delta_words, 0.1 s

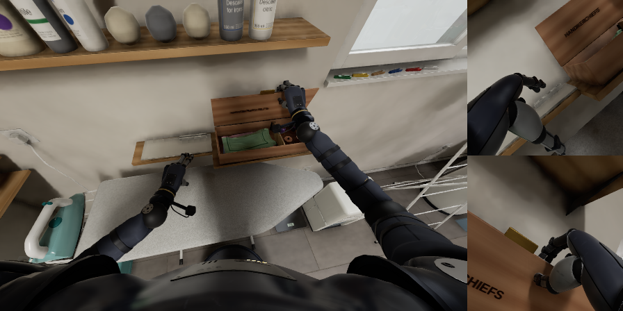R 194 382 584, -16 47 87, -9 -88 46, 22, tips 15 28 125, 23 65 125, 7 66 125, -10 41 65, -21 39 59. L -187 560 326, 10 77 63, -13 64 -76, 96, tips 15 12 123, 24 -106 124, 6 -106 125, -10 -41 66, -21 -39 60. Base. Head 0 54. Camera 1602, 0 81 58, 100 0 0

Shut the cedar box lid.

R right 3 down 3 near 12 open 1t500500499i501501500m500500500r500500500l500500500 L right 0 tipaway 0t500499500i500500501m500500500r500500500l500500500 B500500500
